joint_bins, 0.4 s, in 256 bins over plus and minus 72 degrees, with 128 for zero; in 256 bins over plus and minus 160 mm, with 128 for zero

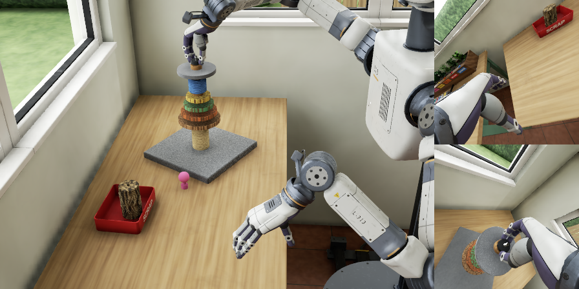R joints 124 49 -113 94 75 -96 95, 593 -350 342, 1 1 -100, 55 -83 0, 24, tips 12 26 124, 24 66 125, 6 66 125, -10 43 56, -22 41 51. L joints 19 46 -3 126 42 -96 27, 492 321 162, 0 0 -100, -100 0 0, 96, tips 15 12 123, 21 -106 124, 4 -106 125, -13 -107 122, -28 -104 102. Torso joints 605. Base. Camera 658 1204 958, -7 -86 -51, -99 10 -3

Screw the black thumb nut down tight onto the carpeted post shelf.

128 113 119 109 144 112 163 91 124 110 132 129 139 130 128 139 130 128 127 128 128 128 128 128 128 128 129 128 128 128 255 128 128 128 128 128 128 128 128 128 128 128 128 128 128 128 128 128 128 128
